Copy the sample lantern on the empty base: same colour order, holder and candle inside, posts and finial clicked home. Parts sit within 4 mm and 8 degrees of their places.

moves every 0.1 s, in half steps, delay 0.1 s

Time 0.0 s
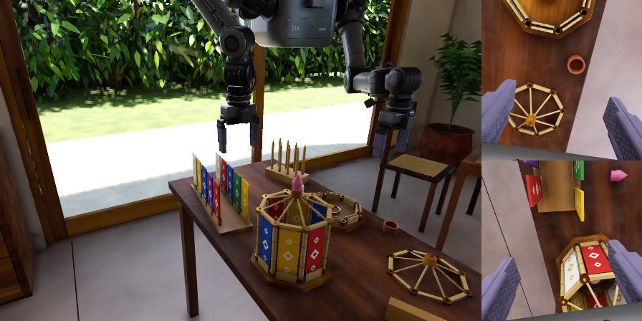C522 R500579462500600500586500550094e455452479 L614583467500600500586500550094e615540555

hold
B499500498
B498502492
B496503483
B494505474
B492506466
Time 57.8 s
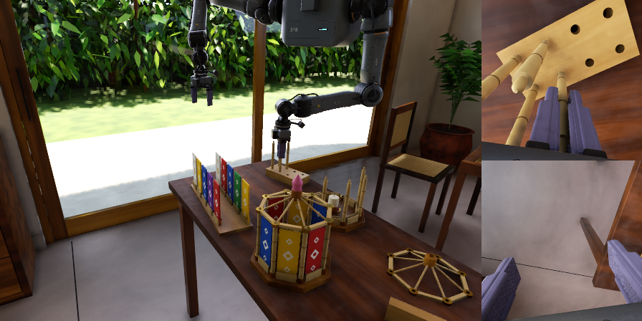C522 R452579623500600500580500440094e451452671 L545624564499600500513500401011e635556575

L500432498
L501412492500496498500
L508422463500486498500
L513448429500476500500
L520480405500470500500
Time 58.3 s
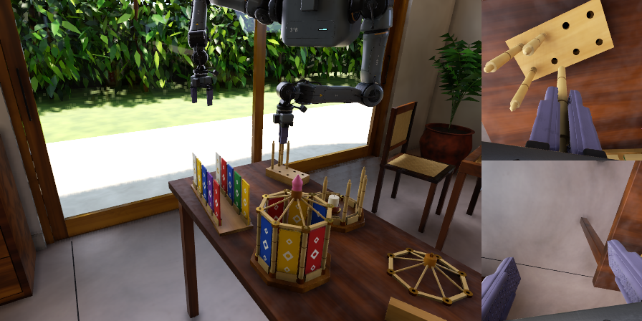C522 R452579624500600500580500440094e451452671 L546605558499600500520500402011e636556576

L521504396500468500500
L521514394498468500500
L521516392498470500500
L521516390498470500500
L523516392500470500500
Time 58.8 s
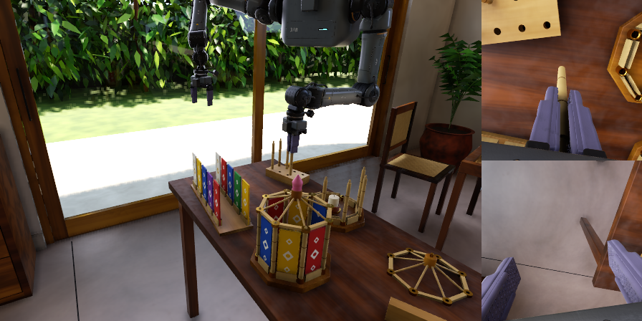C522 R452579623500600500580500440094e451452671 L553607529499600500548501412011e632556576

L523516392498470500500
L521516392498468500500
L521514390498468500500
L521514394500470500500
L519512411500476500500
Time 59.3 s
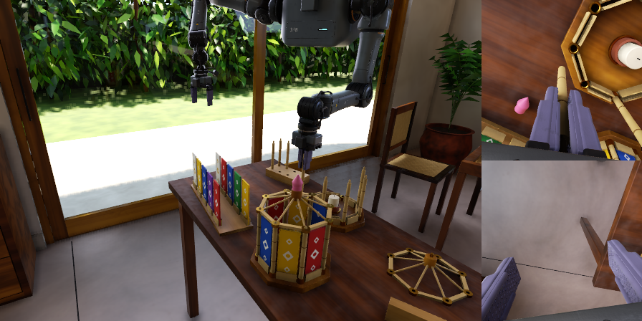C522 R452579623500600500580500440094e451452671 L559611499499600500572501431011e622556567

L513510433498482500500
L508506465498490500500
L503502488
L500500500
hold
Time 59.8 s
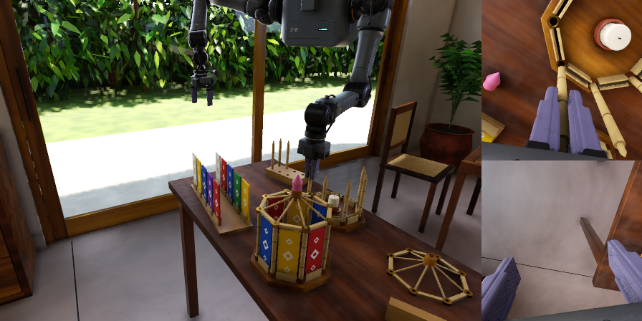C522 R452579623500600500580500440094e451452671 L561613487499600500579501439011e617554559

L500502500
L500516504
L499528506
L501530506
L502526502
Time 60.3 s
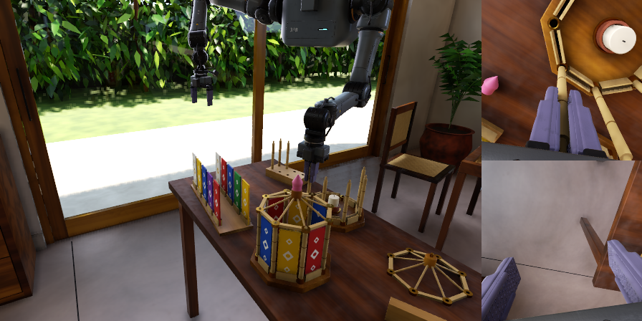C522 R452579623500600500580500440094e451452671 L561617488499600500579500439011e617554559

L500522500
L500522502
L500518500
L500516500
L500518502
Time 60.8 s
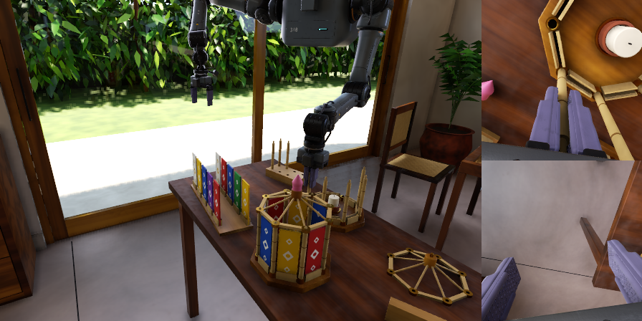C522 R452579623500600500580500440094e451451671 L562622488500600500579500439011e616554559

hold
hold
L502506502
L502498502
L500494502
hold
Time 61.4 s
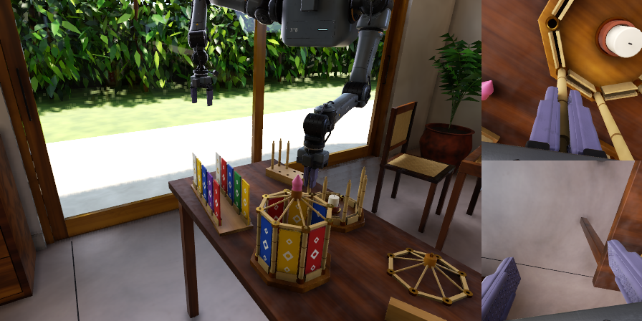C522 R452579623500600500580500440094e451452671 L561622488499600499579500439011e616554559

L500496500500498500500
hold
L500496498
L500496498500500500514
L500498498
L500500498
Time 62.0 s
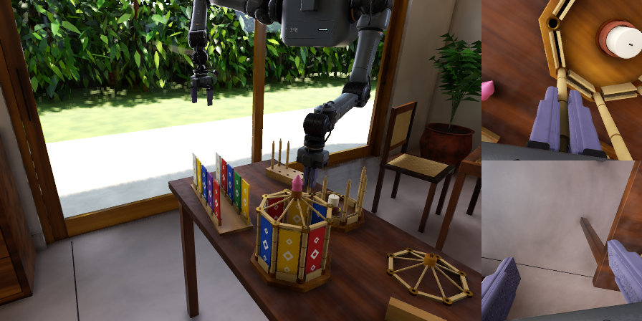C522 R452579624500600500580500440094e451452671 L562621488499600500580500440011e616554560

L500500498
L500502500
hold
hold
hold
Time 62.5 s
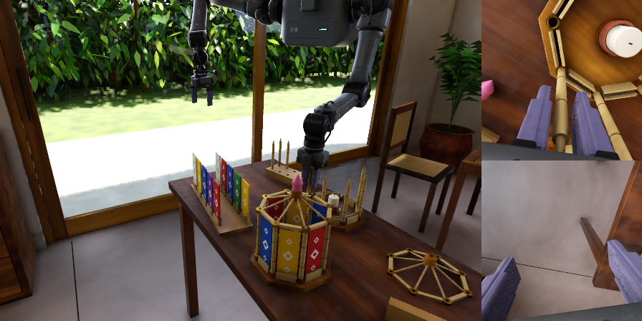C522 R452579623500600500580500440094e451452671 L561621488499600499580500440025e616554559

hold
L500474500
L500446500
L502420500
L502410502
L500442500
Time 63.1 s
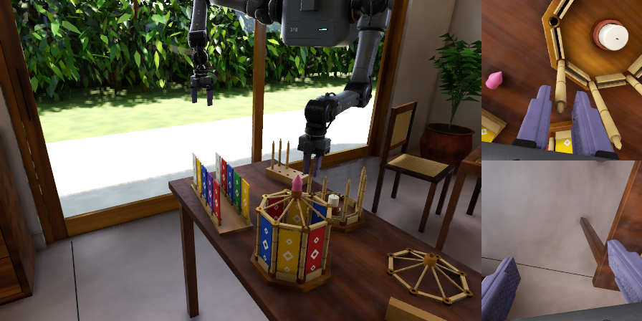C522 R452579623500600500580500440094e451452671 L562608488499600499580500440025e618554560

L498482500
Le489498505
L500500500
Le487500505
L499494506500500500504
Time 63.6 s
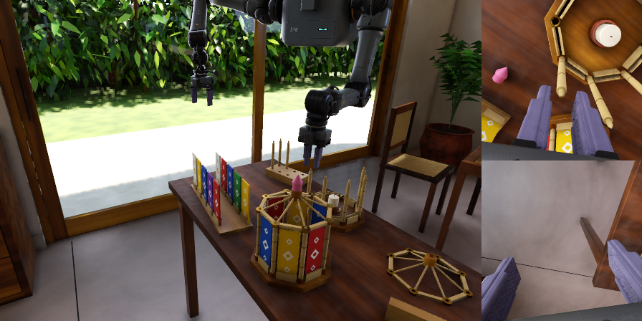C522 R452579623500600500580500440094e451451671 L561603488499600499580500440025e617554560

L497472534
L496456564
L493474588
L492500600
L491512606
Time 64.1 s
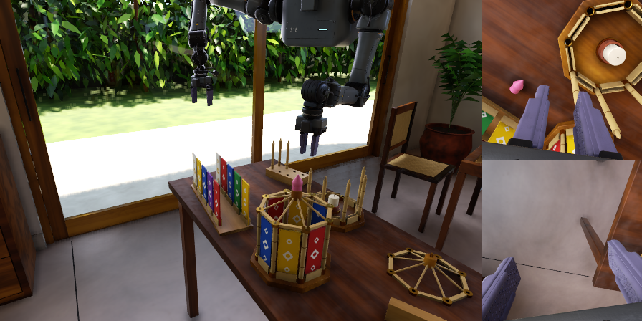C522 R452579623500600500580500440094e451452671 L560597503499600499580500440029e619556568

L491512606
L491512606
L491512606
L492512604
L492510604502500498500
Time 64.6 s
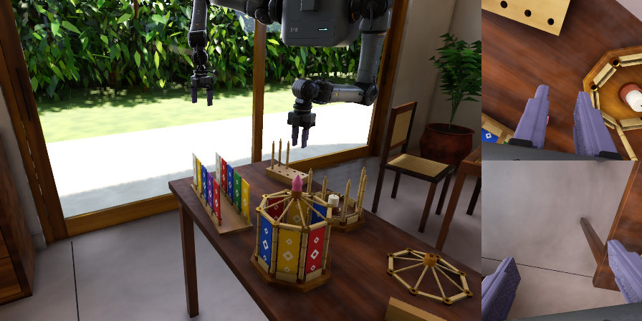C522 R452579623500600500580500440094e451452671 L558600533499600499580500440029e633556580

L492510604
L491510606
L491512606
L490512599
L492508582
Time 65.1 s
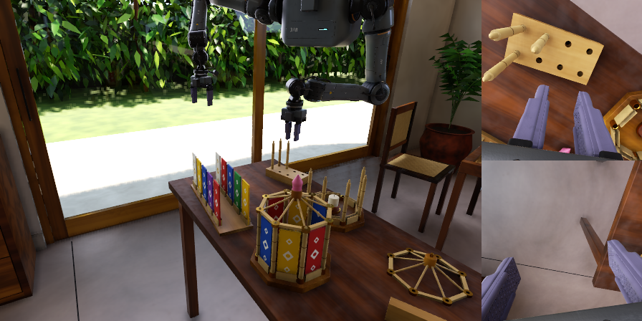C522 R452579623500600500580500440094e451452671 L555603562500600499580499440029e643555580

L494506560
L497504530
L497502508
hold
L500500500
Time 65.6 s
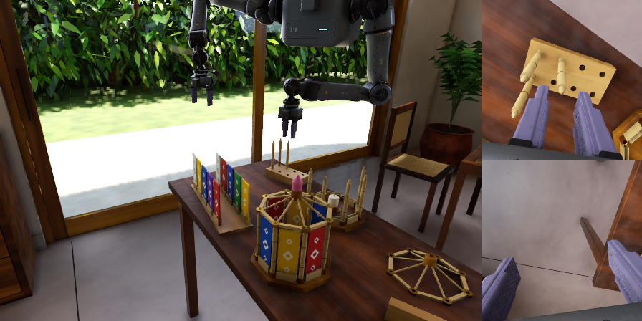C522 R452579623500600500580500440094e451452671 L554604573500600500580500440029e644555577

L500504500
L500524500
L500548498
L500570498
L500576500
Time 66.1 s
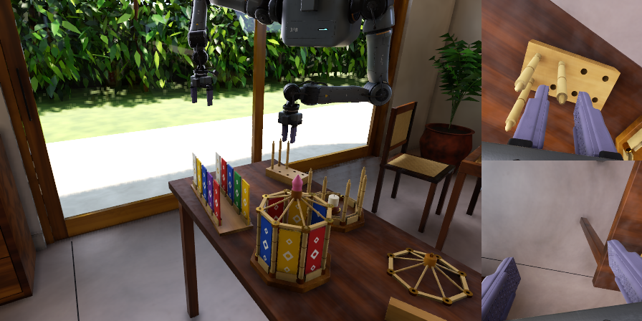C522 R452579623500600500580500440094e451452671 L554612573500600500580500440029e644555576

L502558500
L502536500502500502471
L500522500
L500514502500500500500
hold
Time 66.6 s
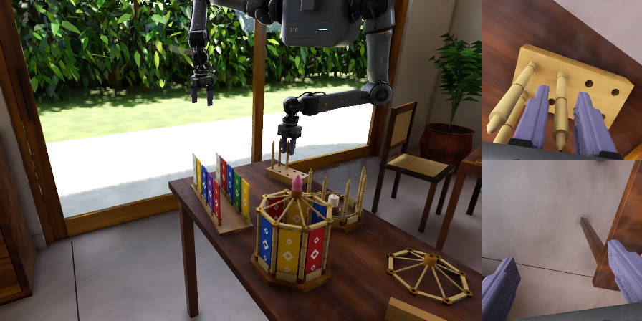C522 R452579623500600500580500440094e451452671 L554624573500600501580501440029e644555575

hold
L500500498
hold
L500500500
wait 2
L500482500
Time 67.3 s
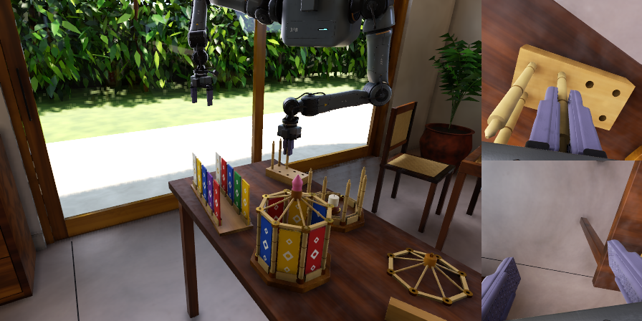C522 R452579623500600500580500440094e451452671 L554625573500600500580500440011e644555574

L500460500
L500430498
L505410494500502500500
L523422470500506500500e517494530
L542450440500508498500e524492541
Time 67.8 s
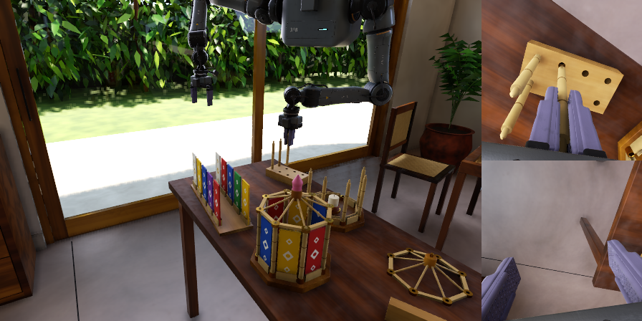C522 R452579623500600500580500440094e451452671 L555610572499600500579501439011e645555577

L556482421500510498500e528490543
L561506414498510500500e524490541
L563516410498510500500e516490542
L564516408500510500500
L564516408498510500500
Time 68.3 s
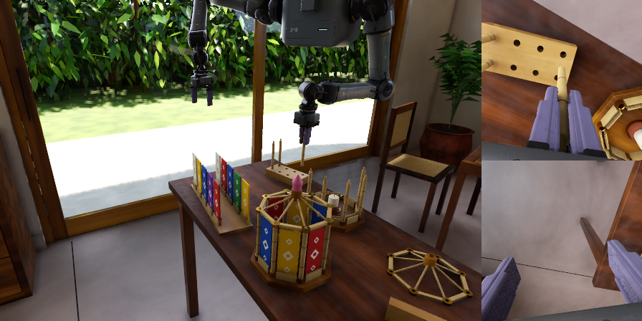C522 R452579623500600500580500440094e451452671 L569606551500600501574501432011e651552590

L564516408498510500500
L564516408498510498500
L563516410498510498500
L564516408498510500500
L561516410500510500500
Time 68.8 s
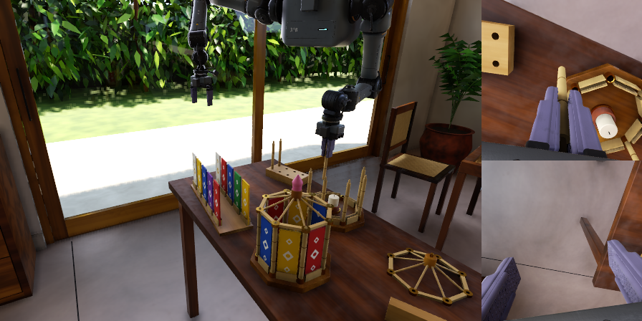C522 R452579623500600500580500440094e451452671 L587610526500600501567500426011e642552597

L552514425500510500500
L538510442
L521506468498504500500
hold
hold
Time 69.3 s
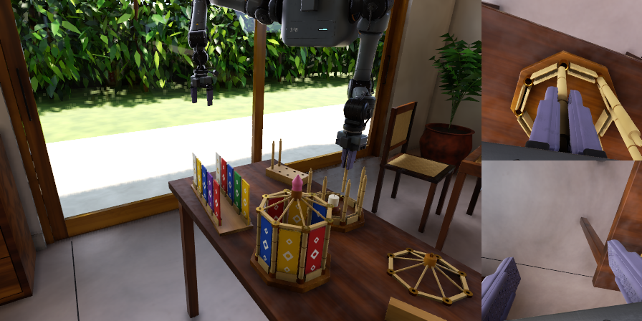C522 R452579623500600500580500440094e451452671 L600613509499600501561501421011e632554592

L500500500
L500502498
L500514500
L500528500
L500530500
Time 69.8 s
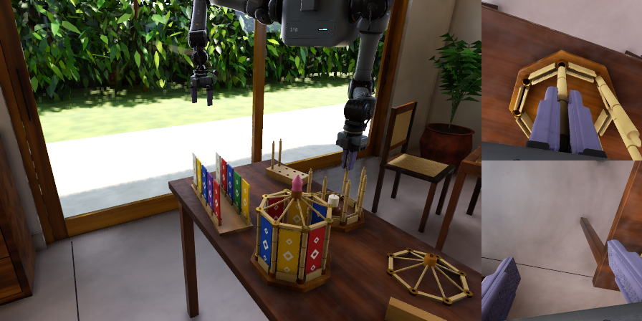C522 R452579623500600500580500440094e451452671 L600614509500600500561500421011e633554592

L500526500
L500522500
L500520500
L500518500
L500518500
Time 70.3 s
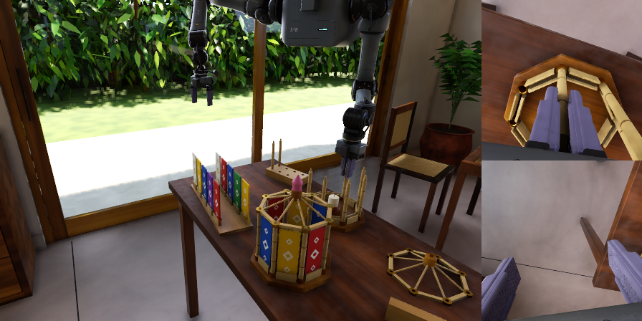C522 R452579623500600500580500440094e451452671 L600621509500600500561500421011e635555590

hold
hold
hold
L500506500
L502498500
L502496500
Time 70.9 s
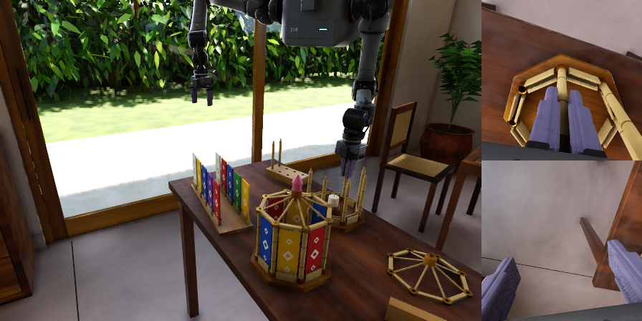C522 R452579623500600500580500440094e451452671 L600622509500600500561500421011e636555590

hold
L500496500
hold
L500496500500500498514
L500498500
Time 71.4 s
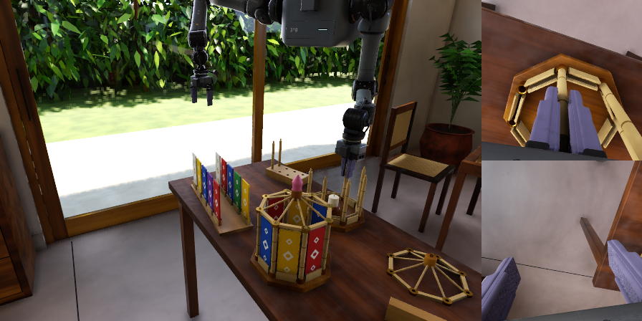C522 R452579623500600500580500440094e451452671 L600622509499600500561500421011e636555590

L500500500
L500500500
hold
hold
hold
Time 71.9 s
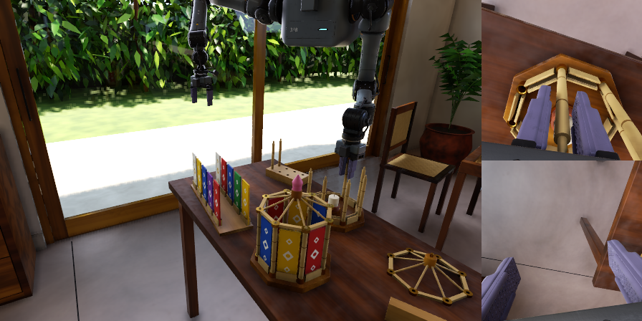C522 R452579623500600500580500440094e451452671 L600621509500600500561500421025e636555590

hold
R500498500
R500488500e500488500 L500488500e496488500
R500472500e500472500 L500472500e496470500
R500458500e500458502 L498458500e496460502
R500448500e503454506 L500450500e494460503
R500454500e502458504 L500456500e496462504
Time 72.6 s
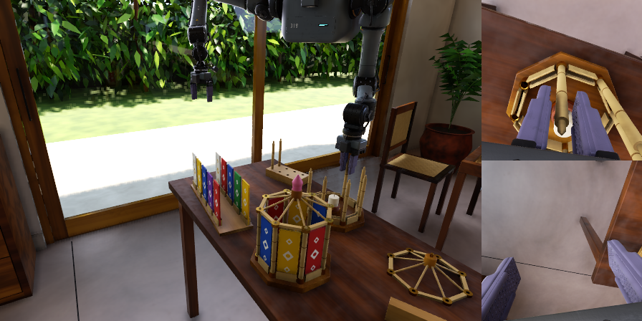C522 R452573623500600500580500440094e452446672 L600616509500600500561500421025e636549590

R500462498e500464500 L500462500e498462502
R500466500e498464498 L500464500e498462500
R500466500e498464498 L500464500e498462500
R500474500e497468494 L500474500e502462498
R500488500e497482494 Le506474499
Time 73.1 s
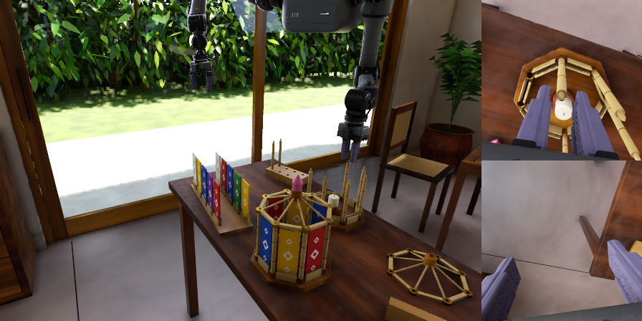C522 R452561623500600500580500440094e452435672 L600604509500600500561500421025e635539590

hold
hold
hold
hold
L493476505500498500504
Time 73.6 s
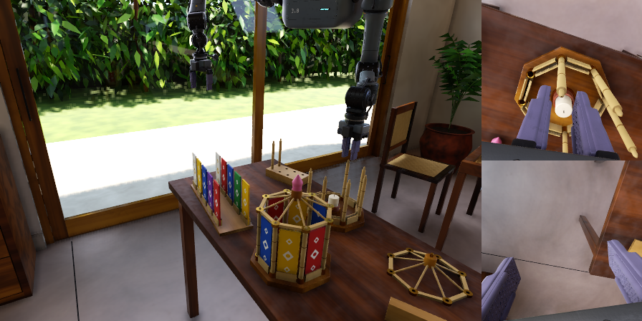C522 R452560623500600500580500440094e451433671 L600603509500600500561500421025e636536590

L484458516
L460468540
L439488562
L430502571
L426508571
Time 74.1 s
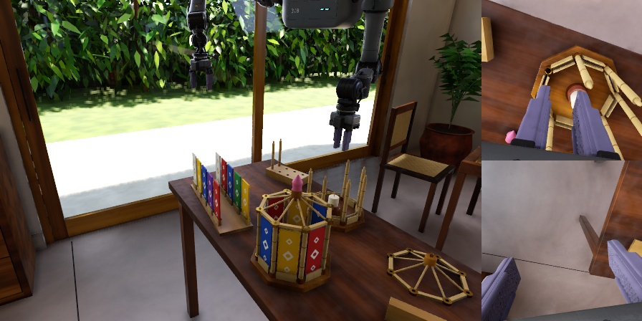C522 R452560623500600500580500440094e451433671 L592597517500600500562500421029e639535593

L426510573
L426510573
L426510573
L426508573
L426510573502502502500
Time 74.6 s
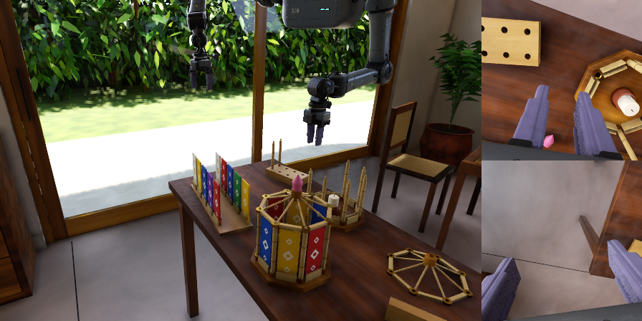C522 R452560623500600500580500440094e451433671 L571599537501600500562499421029e647535586

L426510573
L426510573
L428508573
L426508573
L429508569
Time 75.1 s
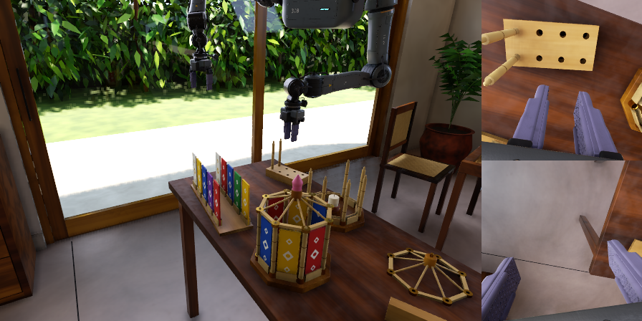C522 R452560623500600500580500440094e451433671 L551602558500600500561500421029e639537576

L440506558
L457506544
L477504524
hold
hold
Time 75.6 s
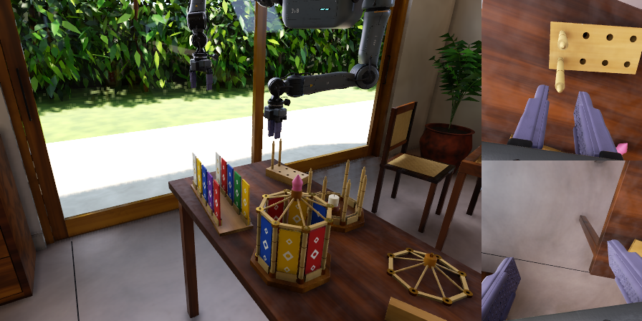C522 R452560623500600500580500440094e451433671 L537604571500600500561500421029e627538574

hold
L502524500
L502550500
L502570502
L500576500
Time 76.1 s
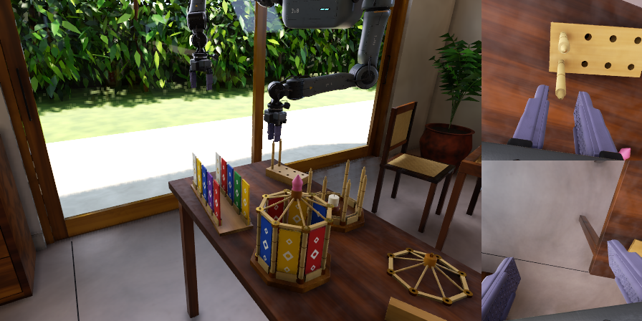C522 R452560623500600500580500440094e451433671 L538609571500600500561500421029e626538574

L500560500e485498488
L500538500500500502471e489498489
L500524498e494500497
L500514500
L500506500
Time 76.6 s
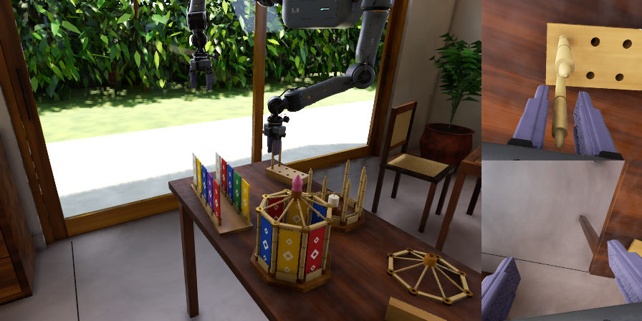C522 R452560623500600500580500440094e451433671 L538624571500600500561500421029e623537573

hold
hold
hold
hold
hold
L500484500
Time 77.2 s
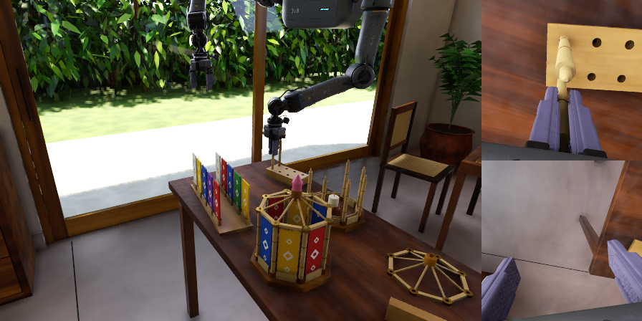C522 R452560623500600500580500440094e451433671 L538624572499600500561501421011e623537573

L500464500
L500438498
L503420492
L515428467
L528450441
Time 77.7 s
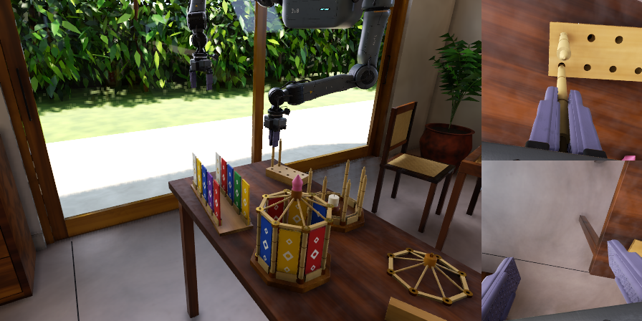C522 R452560623500600500580500440094e451433671 L538612571499600500561501421011e627538574

L536478419
L539502410
L540514406
L540514406498500500500
L542514406
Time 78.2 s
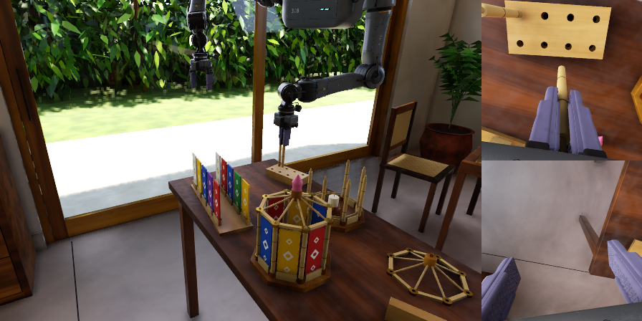C522 R453560623500600500580500440094e451433671 L547607549499600501561501421011e633538575

L542512406
L540512406
L540514406
L540514408
L537512409
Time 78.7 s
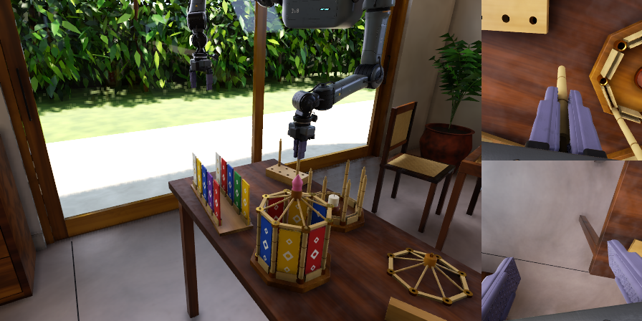C522 R452560623500600500580500440094e451433671 L559610523499600500561501421011e632538573

L532508423
L526506442
L513504471
L505502490
L500500500
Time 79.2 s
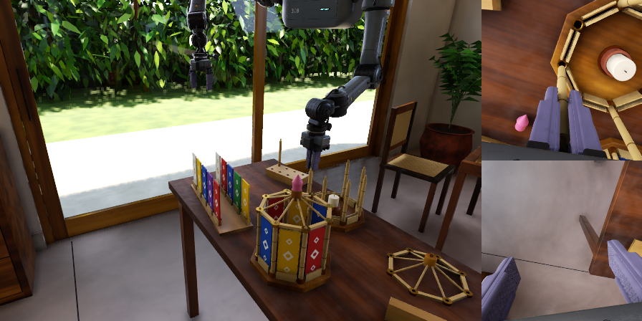C522 R453560623500600500580500440094e451433671 L567613505499600500561501421011e628537567

hold
L500502502
L500516502
L502528502
L502528502
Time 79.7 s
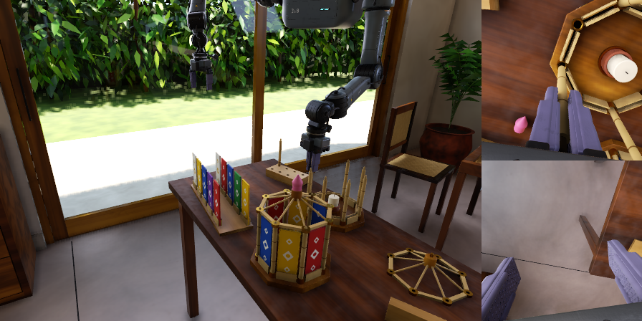C522 R452560623500600500580500440094e451433671 L567615505500600500561500421011e629537566

L500524500
L500522500
L500522500
L500518500
L500516500
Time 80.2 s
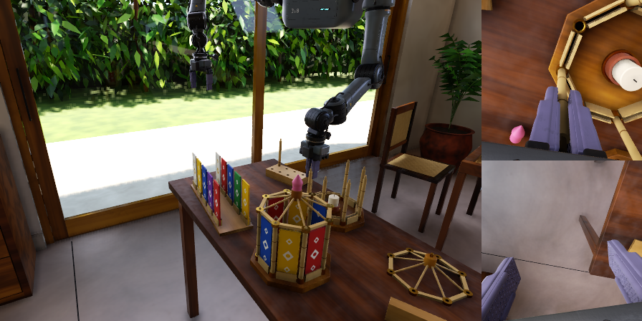C522 R452560623500600500580500440094e451433671 L567621505500600500561500421011e629537564

hold
L502516502
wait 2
L502506502
L502496502
L502494500
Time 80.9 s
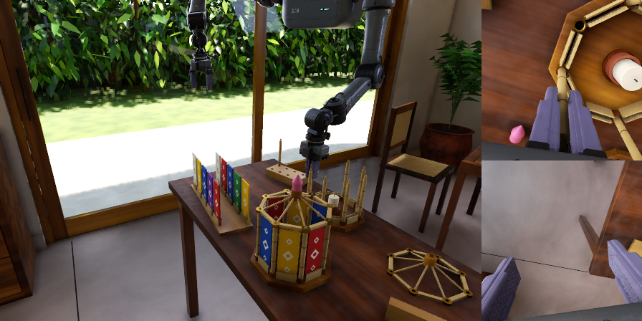C522 R452560623500600500580500440094e451433671 L567622505499600500561500421011e629537564

hold
hold
hold
L500498498500500500514
L498500500
L498500500
